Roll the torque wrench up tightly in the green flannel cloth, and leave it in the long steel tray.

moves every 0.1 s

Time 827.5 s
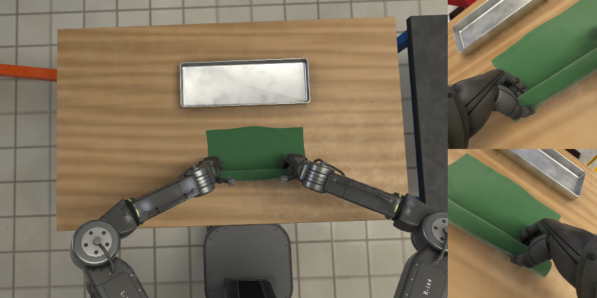C586 R545765251480585452498549587023t513519605i520554606m505554606r492535548l482535543e618690215 L493765250522585453505451413024t515483605i521446606m505445606r491465547l482465543e429676211

R498494507453500499500t501519495r500501499 L501494507454500497500
R498493505458500500500m500492497e453505521 L502493504459500496500t500477494r500499500e541523517
R498494502471500501500t501516496i499491497e462502515 L503494500471500496500r500499500e532518514
Rm500492497r500501500 Lt500479494i498510497m500510496
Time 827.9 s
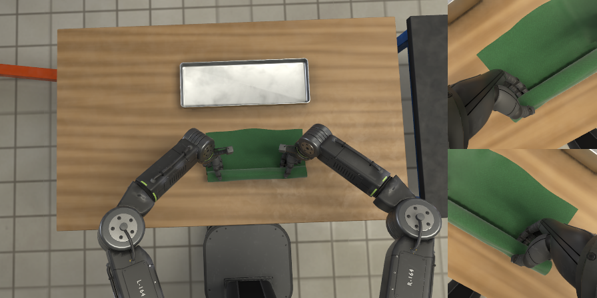C586 R545763253480557420498581558023t512519605i520555606m506555606r492536547l482535543e605691221 L493763251525557422502419442024t513483605i520446606m505445606r492464547l482465543e441682217

Lt500480495i498509497
L501498498499500500500m500509497
Rt502517496
Rm499491497
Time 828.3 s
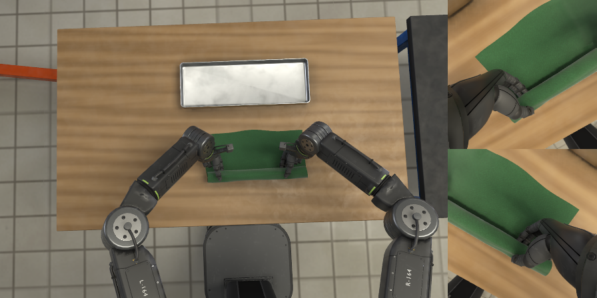C586 R545762252480555419498583556023t512519605i520555606m506555606r492536547l482535543e603691222 L493762250526555420502417444024t512483605i519446606m505445606r492464547l482465543e443683217

R500499499
hold
hold
Li499510497m499510496
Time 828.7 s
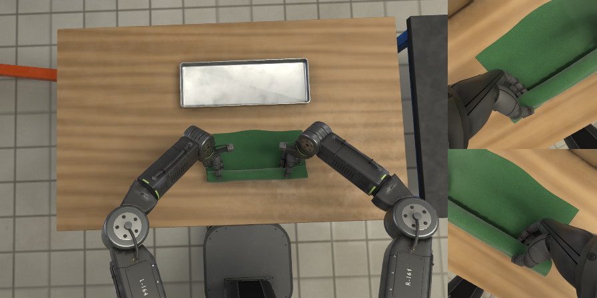C586 R545762252480555419498582557023t512519605i521555606m505555606r492536547l482535543e603690222 L493762250526555420502417444024t512482605i520446606m505445606r492464547l482465543e443683218

Lt502480495
hold
Rm500492497 Lt502479495
Lm500510496
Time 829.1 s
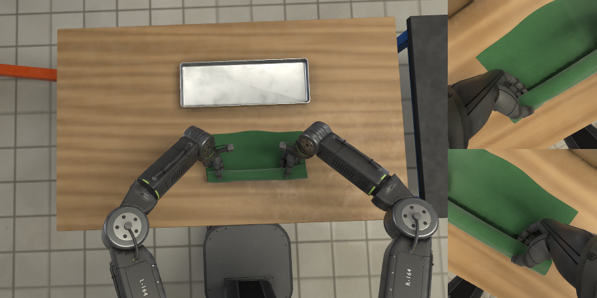C586 R545762252480555419497582557023t512519605i521555606m505554606r492536547l482535543e603691222 L493762250526555420502417444024t513482605i520446606m505445606r492464547l482465543e443683218

Rt501516496
L500498499t501480495
L499495503502500500500t501486497i500504499m500505498r500500501l500500501
L498491506505500500500t500499499i500494500m500494499r500502505l501501505
L496488505517500501500t500507499i500487499m500487499l500501504
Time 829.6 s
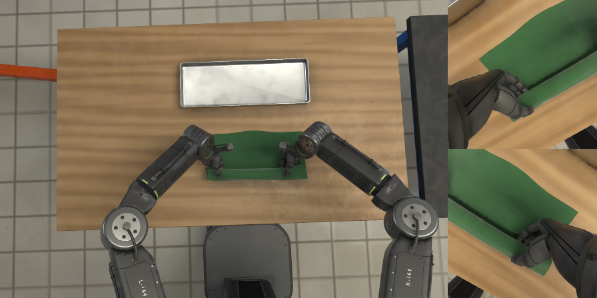C586 R545762252480555419498582557023t512519605i521555606m505554606r492536547l482535543e603690222 L493761252525557422502419441026t513480605i520442606m505441606r492465550l482466546e443682217

L496486501530500502500t500510499i500487499m500488499r500502506l500501505
L496486495541500502500m500491500
L498487488545501502500t500504500i500497500m500497500l500501502
L501490482546501500500r500500501
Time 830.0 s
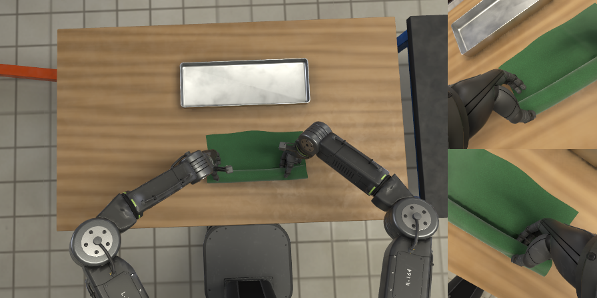C586 R545762252480555419498582557023t512519605i521555606m505554606r492536547l482535543e603690222 L491758252522587455505453412046t513490604i520431605m505431605r492467555l482467549e431671213

Re497500501 L504495479546502500500r500500501l500500501e463515472
L505498478546502499500e463544466
L503502481548501500500e471559466
L502507483550499500500e483562470
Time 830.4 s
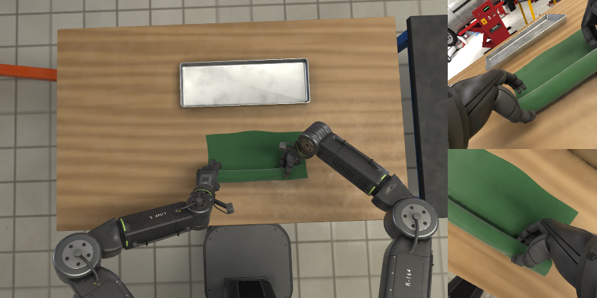C586 R545762252480555419498582557023t512519605i521555606m505554606r492536547l482535543e603690222 L492759247521598504502503400046t513490604i520432605m505431605r492467555l482467550e420679203

L504512486547499500500
L506516492537499499500
L505515497524500499500
L503511499513500500500
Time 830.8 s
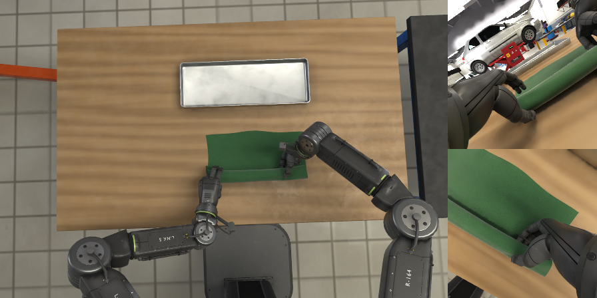C586 R545762252480555419498582557023t512519605i521555606m505554606r492536547l482535543e603690222 L493763246521589541503541409046t513490604i520432605m505431605r492467555l482467550e419696197

hold
hold
hold
hold
L500501500t500495500i500505500m500505500
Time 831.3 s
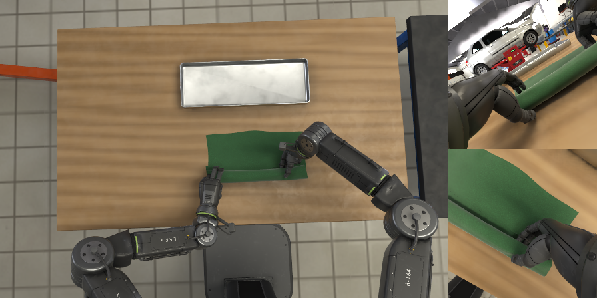C586 R545762252480555419498582557023t512519605i521555606m505554606r492536547l482535543e603690222 L493764246521587544503544410046t513490604i520432605m505431605r492467555l482467550e420698196

L500502501t500489500i500511500m500511500
L500503502t500488500i500512500m500512500
L500503502t500489500i500511500m500512500
Lt500497500i500505500m500505500
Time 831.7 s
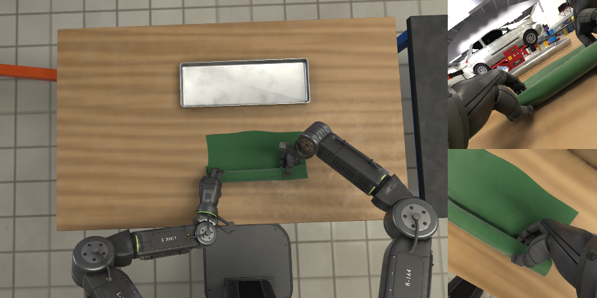C586 R545762252480555419498582557023t512519605i521555606m505554606r492536547l482535543e603690222 L493765247521588544503544410023t513479605i520444605m505443606r492467555l482467550e420699196

Lt500496500i500504500m500505500
Lt500492498i499505499m500505498
Lt502480494i498511497m499511496r500500498l501500498
Lt503470488i497516494m499516493
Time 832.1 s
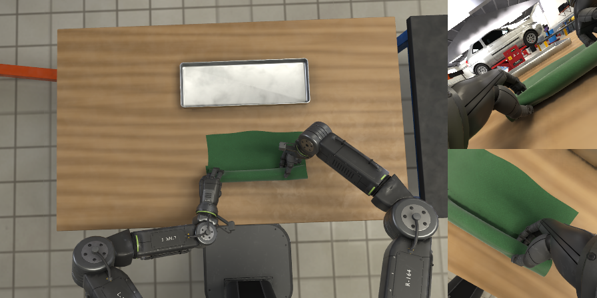C586 R545762252480555419498582557023t512519605i521555606m505554606r492536547l482535543e603690222 L493765247521587544503544410022t513479605i520445606m505444606r492467555l482467550e420699196

Rt501516496 Lt502475491i498514495m499514494r500500497
Ll501500498
Lr500500498
R500498499 L500501499r500500498l500500498
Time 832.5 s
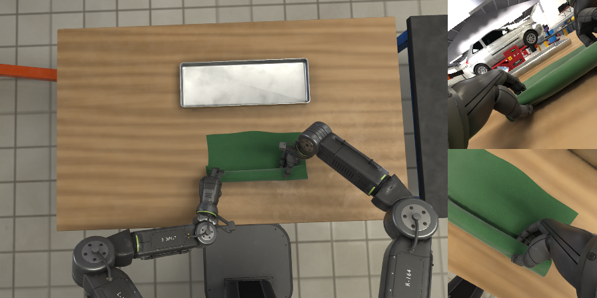C586 R545762252480555419498582557023t512520605i521556606m505554607r492536547l482535543e603690222 L493765247521587544503544410021t512479605i520445605m505444606r492467552l483467547e420699196

R501495503501500500500t501511498i499495499m500496498r500499501l500500501 Li498513496r500500498l500500498
R502491506504500500500t500500499i499504500m500506499r500497503l501498502 Lt502476492m500513495r500500498
R503488506516500500500t500492499i499511499m500512498r500498507l501498506e517483498 Lr500500498l500500498
R504486503529500500500t500489500i499511499m500512499r500499504l500499504 Lr500499498
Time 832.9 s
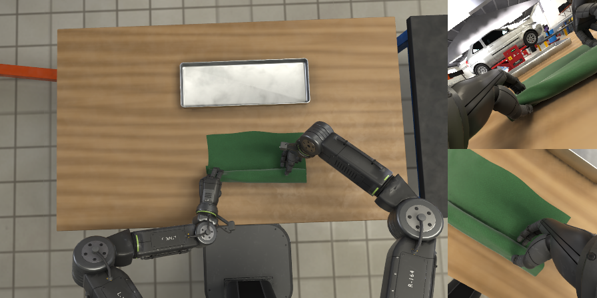C586 R545760254480559422498579561028t513519604i520560606m505560606r492534551l482533545e604688222 L493765247521587544503544410021t512478604i520445606m506444606r492467550l482467545e420699196

R505486494544500500500r500500503l500500502 Ll500499498
R504487486553499501500r500500502l500500501 Lt502477493i499513496
R502491479557499503500 Lt502478493r500499499
R498495475558498504500r500500502l500500501 Ll500499499
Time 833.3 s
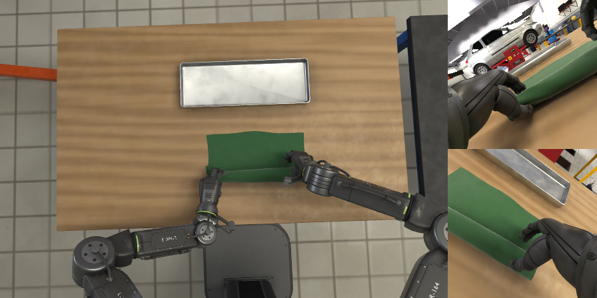C586 R548758253481594472498528596046t513510605i519569605m506569605r492534554l482533548e620681216 L493765247521587544503544410021t513478604i520445606m506444606r492465548l482466543e420699196

R496501475557498505500l500500502
R495507478556499505500 Lr499499499
R495512484548499505500
R494516490536500504500e494544484
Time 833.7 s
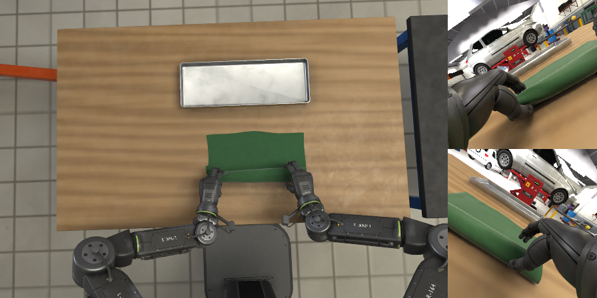C586 R546760248477593529496469595046t513510605i519569605m505569605r492534555l482533550e627695206 L493765247521588544503544410021t513478604i520445606m506444606r491465547l482465543e420699196

R495515496523500502500 Lr500499500
hold
hold
hold
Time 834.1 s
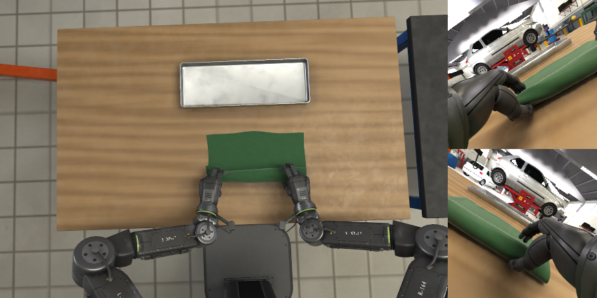C586 R545763248475587542497456590046t513510605i519569605m505569605r492534555l482533550e625702204 L493765247521588544503544410021t513478604i520445606m506444606r491464547l482465543e421699196

hold
hold
R500501500i500498500m500498500
R500502501t500506500i500493500m500493500
R500503502t500511500i500488500m500488500
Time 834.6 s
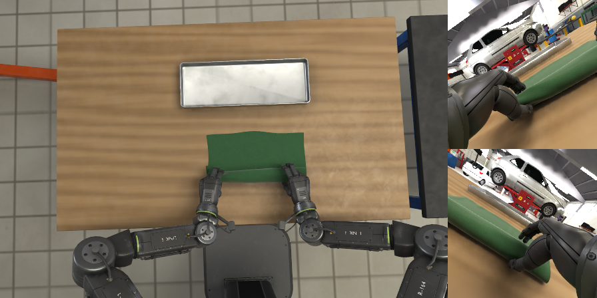C586 R545764248476587542497456590045t513510605i519568605m505568605r492534555l482533550e624703204 L493765247521588544503544410021t513478604i520445606m506444606r491464547l482465543e421699196

R500503502t500511500i500488500m500488500
Rt500512500m500494500
R500501500t500505500i500495500m500494500
Rt500504499i500496500 Lm499512495
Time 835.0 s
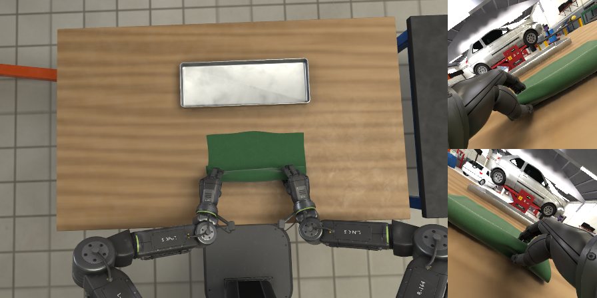C586 R545764249476587542497456590025t513520606i520557606m506556606r492534555l482533550e624703204 L493765247521588544503544410021t513478604i520445606m506444606r491464547l482465543e421699196

R500501500t501515496i499492498m499492497r500500499l500500499
Rt502526492i499487496m499487495r500500497l500500498
Rt502529490i498485495m499486494l501500498
Rt502526492i498487496m500487495l501500498
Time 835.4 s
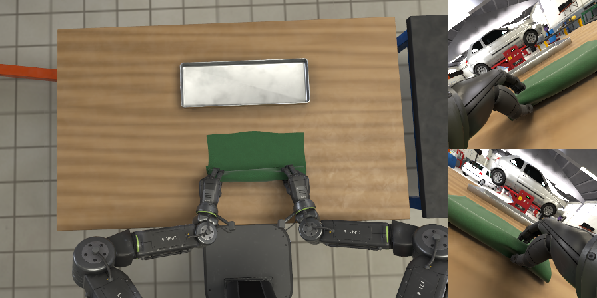C586 R545764249476587542497456590023t513520605i520556606m505555606r492534553l482533549e624703204 L493765247521588544503544410021t513478604i520445606m506444606r491464547l482465543e421699196

Rt502525492i498487496m499488495r500500498l501500498
R500501500498500500500t502524492r500500498 L501500500498500500500
R500501501488500499500t502523493i499488497r500500498l500500498 L500500502488500500500
R500501504476500499500m500489496r500500498l500500498 L500500503476500499500e499475512
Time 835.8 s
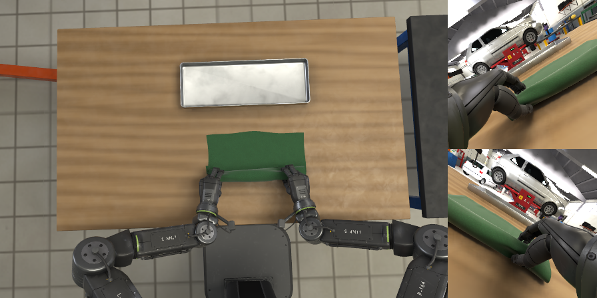C586 R545764249476589539497459591023t513520605i520556606m505555606r492534551l483533546e624702205 L493765247521589541503541409021t513478604i520445606m506444606r491464547l482465543e421698197

R501501506462500498500i499488496r500500498e498464520 L500500505462500499500
R500501507452500498500r500500498l500500498e492453527 L500500506452500499500
R500499507448500498500i498487496r500501498l500501498 L500498508448499498500m499513495
R500497508448501499500t501523493m499488495 L499496508448499498500e525454530
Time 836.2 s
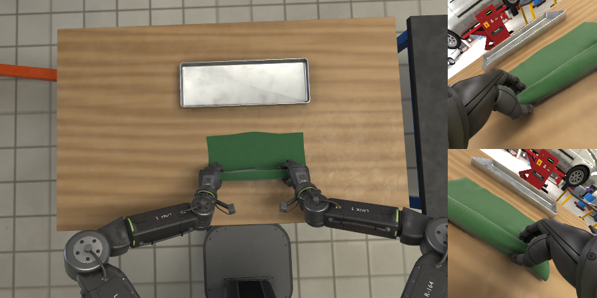C586 R545766250478598502496497600023t514520605i521556605m506556606r492534549l482533544e622689212 L493766248521598502503501400021t514478605i521445606m506444605r491464547l482465543e423683205

R499495509449501499500t501525492i498487497m499488495 L499495510450498498500e531470528
R499494510449501499500i498487496r499501499l500501499 L500494511450499498500
R498494509450500499500m499487495 L501493510451499497500
R498494506453500499500m499488495 L502493507454500496500
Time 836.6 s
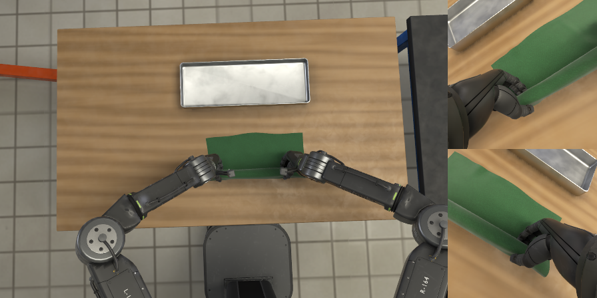C586 R545764252480579442499559581024t515519605i521555606m505555606r491535547l482535543e612682220 L492765250523579443505441420021t514480605i521446605m506445605r491464547l482465543e433677213

R497494503462499501500t500525492i498488496r500501499 L503493503463500496500
R498494500477499501500 L503494500477501497500t501477493
Rt501524493r500501500 Lt501478493i498511497
R499497497497500500500 Lm499511496
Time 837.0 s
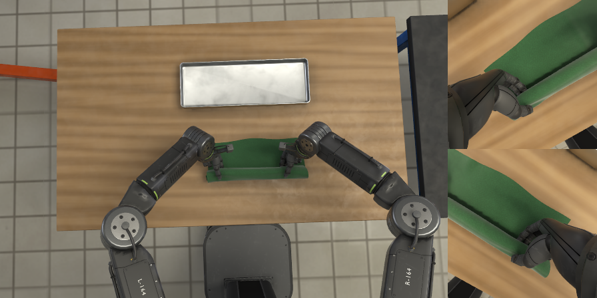C586 R545762253480555419497582557023t513520605i520556606m505556606r492536547l482535542e602687223 L493762251525555421502418443021t512480605i520446606m505445606r491464547l482465543e442683217

Lt502479494
Rt502522493i498489497m500489496
Lt503480495i499510497m500511496
Lt503481495
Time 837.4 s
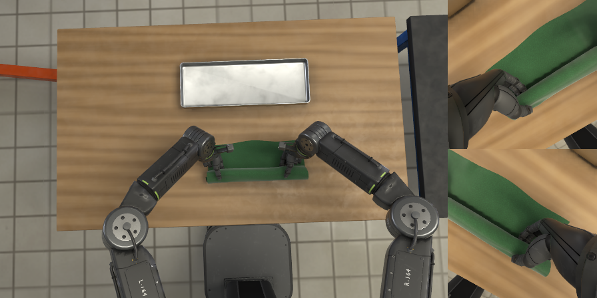C586 R545762252480554419498583556023t512520605i520556606m505556606r491536547l482535543e601687223 L493762250525555420502417444021t511480605i520446606m505445606r491464547l482465543e443684217

Rt502523493 Lt502486497i499508498m500508497
Ri499488496
Rt503523493m499488495
Lt502487497i499507498
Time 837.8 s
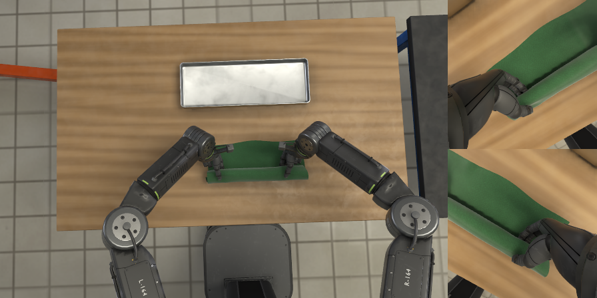C586 R545762252480555419498583556023t511520605i521556606m505556606r491536547l482535543e601687223 L493762250525555420502417444022t512480605i520446606m505445606r491464547l482465543e443684217

R501496502502500500500t502518495i498492497m500492496r500500501l500500501
R502492506504500500500t502504499i499502500m500502499r500500503l500499503 Lm500507498
R504488506515500500500t501492500i499511500m500511500r500499505l501498506
R505486503528500500500t501489500i500512500m500512500r500498507l500499504 Lt501486497m499508497
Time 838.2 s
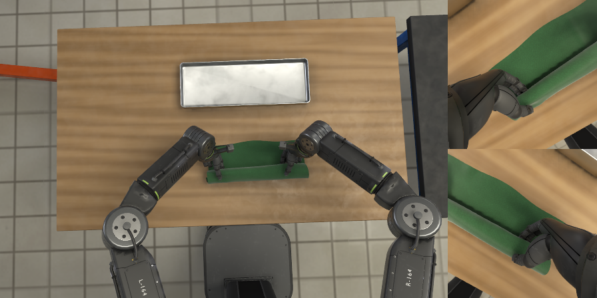C586 R545761254480559422498580560027t513521604i520560606m505560606r492536550l482534546e603685223 L493762250525555420502417444022t513480605i521446606m506445606r491464547l482465543e443684217

R505486496541500501500m500510499
R504487488549500502500i500504500m500504500r500499503l500500501
R501490481552499503500l500500501 Lt501487497
R499494476553498503500m500499500l500500501
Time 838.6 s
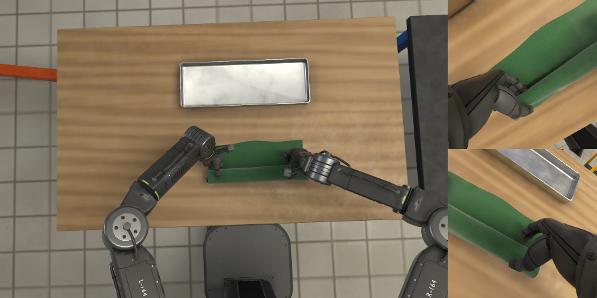C586 R547758254481590461498540592047t513510605i520569606m505569606r492534555l482533548e618677218 L493762250525555420502417444022t512480605i520446606m505445606r491464547l482465543e443684217

R497498475553498504500l500500501
R496505478554499504500
R495510482552500504500l501500501e506558478 Lt501486497
R494515488542500504500e496551485
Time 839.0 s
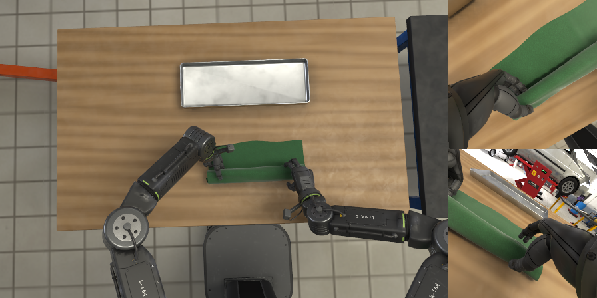C586 R547759249479597511496488599046t513510605i520569606m505568605r492534555l482533549e626690209 L493762250525555420502417444022t512480605i520446606m505445606r491464547l482465543e443684217

R494516494529500503500e491538491
R496513498516500502500e491524496
hold
Lt501487497
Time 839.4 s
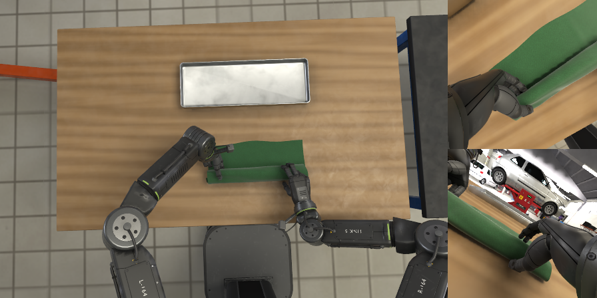C586 R545763248475588541497457590046t513510605i520569606m505568605r492534555l482533550e623699207 L493762250525555420502417444022t512480605i520446606m505445606r491464547l482465543e443684217

hold
R500500499
hold
Rt500506500i500495500m500494500
R500501500t500511500i500489500m500489500
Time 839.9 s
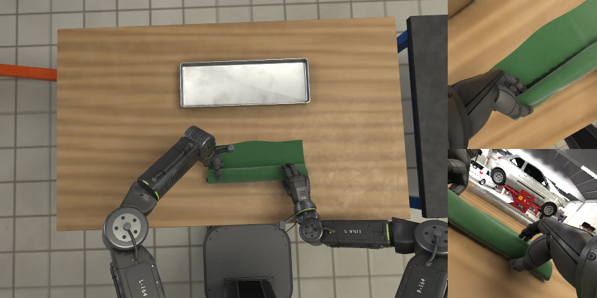C586 R545764248475588542497456590041t513512605i520566606m505565605r492534555l482533550e623700207 L493762250525555420502417444022t512480605i520446606m505445606r491464547l482465543e443684217

R500503501501500500500t500512500i500488500m500488500
R499503502t500511500i500488500m500489500
R499503501t500504500i500493500m500494500
Rt500505499m500498499
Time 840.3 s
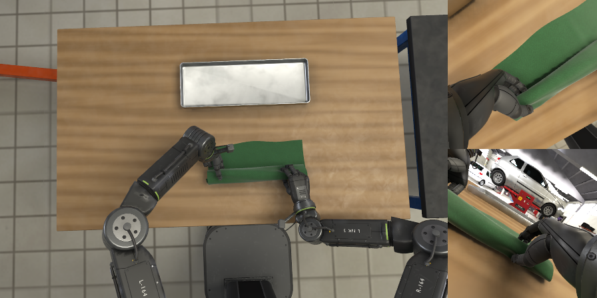C586 R545764249475587543497455589024t512520605i520557606m505557606r492534555l482533550e623700207 L493762250525555420502417444021t512480605i520445606m505446606r491464547l482465543e443684217

R500502499t501507498i499493498m500495498
Rt502518494i498488496m499490496r500500498l500500499
Rt503527490i498483494m499485494l500500498
Rt503530489i498482494m499484494r500500497
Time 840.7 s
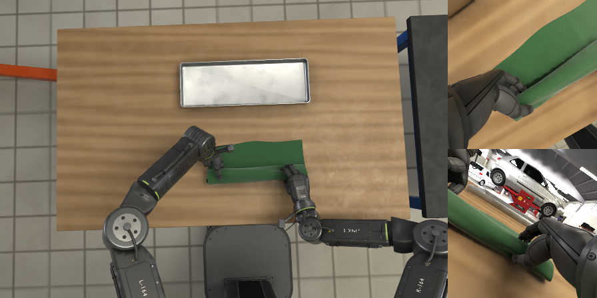C586 R545764249475587543497455589023t512521604i520556606m505557605r492534554l482533548e623700207 L493762250525555420502417444021t512479605i520445606m505446606r491464547l482465543e443684217

Rt504531488i498481494l501500498 Lt501486497m500508497
Rr500500498l501500498
Rt504530489i497483494r500500498 Lt500494498
Rt503527491i496484495m499485494r500500498l500500498 L499498501t500501500i500499500m500499500l500500501
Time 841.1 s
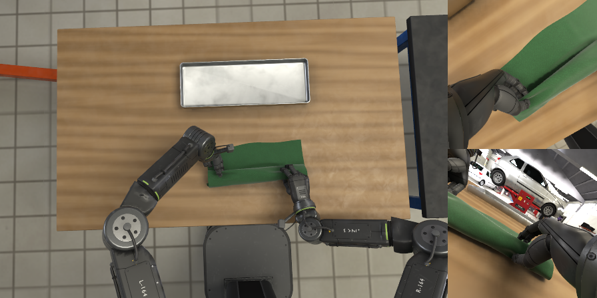C586 R545764249475587543497455589023t512521605i521556606m506557606r492534551l483533546e623700207 L493762250525555420502417444002t513467602i519453604m505452604r491464547l482465543e443684217

Rt503525491r500500498 L498494504502500500500t499510501i500492501m500492501r500502502l501501503
Rt503524492i497485495m499486494r500500498l500500498 L497490506509500501500t499518502i501483501m500483501r500503504l501502506
Rt503522493m499487495r500501498 L496487504522499502500t500520502i500482501m500482501r500502507l500501504e476474492
Ri498485495l500501498 L496486499535499502500t500514501i500487500m500487501e465464486
